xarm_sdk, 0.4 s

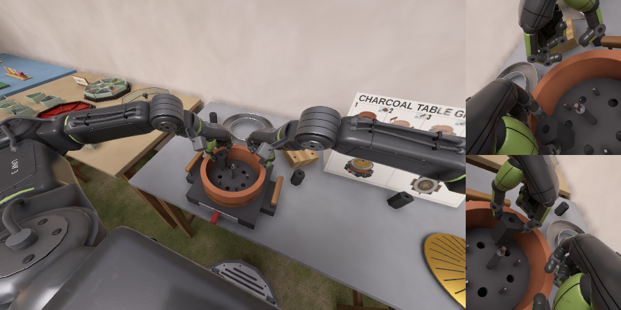R 413 85 148, 1 7 -100, 59 81 6, 16, tips 17 25 106, 17 69 108, 7 44 74, -10 40 66, -22 39 59. L 395 201 135, 3 -4 -100, -86 51 -4, 18, tips 16 -24 124, 15 -69 125, 6 -45 63, -10 -43 56, -22 -42 51. Base. Head 23 48. Camera 95 32 515, 62 26 -75, 39 -92 0
right.set_servo_cartesian([412.6, 84.6, 148.5, 176.3, -1.8, 144.0])
right.set_gripper_position(146)
right.move_thumb(17.1, 25.0, 106.3)
right.move_index(17.1, 69.1, 107.8)
right.move_middle(6.7, 43.9, 74.5)
right.move_ring(-9.7, 40.4, 65.9)
right.move_little(-21.7, 38.8, 59.2)
left.set_servo_cartesian([394.5, 200.6, 134.6, -177.7, -1.0, -121.0])
left.set_gripper_position(156)
left.move_thumb(15.5, -24.2, 124.3)
left.move_index(15.5, -68.6, 125.4)
left.move_middle(6.4, -45.1, 62.9)
left.move_ring(-10.0, -43.0, 56.0)
left.move_little(-21.8, -42.2, 51.0)
base.move(0.0, 0.0, 0.0)
head.move(22.7, 48.1)

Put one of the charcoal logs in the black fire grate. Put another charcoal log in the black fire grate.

right.set_servo_cartesian([412.5, 84.6, 148.5, 176.3, -1.8, 144.0])
right.move_thumb(17.2, 24.2, 106.6)
right.move_index(17.3, 69.5, 107.7)
right.move_middle(6.7, 43.9, 74.6)
right.move_ring(-9.7, 40.5, 65.4)
right.move_little(-21.5, 38.8, 59.2)
left.set_servo_cartesian([394.1, 200.4, 116.1, -177.3, -1.2, -120.7])
left.set_gripper_position(23)
left.move_thumb(16.1, -34.2, 122.3)
left.move_index(16.7, -59.1, 123.4)
left.move_middle(6.5, -45.1, 62.8)
left.move_ring(-10.1, -42.7, 56.4)
left.move_little(-21.5, -42.2, 50.9)
base.move(0.0, -0.2, 0.0)
head.move(22.6, 48.1)
